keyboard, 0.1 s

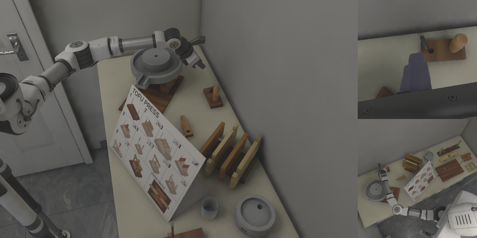R 101 847 1057, 57 79 23, 36 1 -93, 0. Base. Camera 1020, 0 75 66, 100 0 0

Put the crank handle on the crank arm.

> d12 f6 s10 q2 z40
